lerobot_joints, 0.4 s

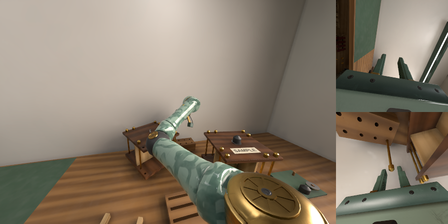R joints 97 20 71 86 94 130 61, 500 -685 939, 59 -19 -79, 30 95 0, 30. L joints 120 103 -107 97 -13 52 -19, 531 475 1007, 77 -63 0, 0 1 100, 34. Torso joints 168. Base. Head -60 18. Camera 194 -81 1244, 48 -83 -30, -87 -50 0
{"right_j1.pos": 97.1, "right_j2.pos": 20.4, "right_j3.pos": 71.0, "right_j4.pos": 85.6, "right_j5.pos": 94.1, "right_j6.pos": 130.0, "right_j7.pos": 60.6, "right_grip.pos": 27, "left_j1.pos": 120.2, "left_j2.pos": 102.8, "left_j3.pos": -106.7, "left_j4.pos": 97.1, "left_j5.pos": -13.3, "left_j6.pos": 52.2, "left_j7.pos": -18.7, "left_grip.pos": 31, "t1.pos": 168.4, "forward.pos": 0.0, "left.pos": 0.0, "turn_left.pos": 0.0, "pan.pos": -60.0, "tilt.pos": 17.7}

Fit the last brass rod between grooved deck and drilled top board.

{"right_j1.pos": 96.6, "right_j2.pos": 20.4, "right_j3.pos": 71.4, "right_j4.pos": 85.3, "right_j5.pos": 95.0, "right_j6.pos": 129.3, "right_j7.pos": 61.2, "right_grip.pos": 27, "left_j1.pos": 120.2, "left_j2.pos": 102.8, "left_j3.pos": -106.7, "left_j4.pos": 97.0, "left_j5.pos": -13.3, "left_j6.pos": 52.1, "left_j7.pos": -18.7, "left_grip.pos": 31, "t1.pos": 168.4, "forward.pos": 0.0, "left.pos": 0.1, "turn_left.pos": 0.0, "pan.pos": -59.9, "tilt.pos": 17.7}
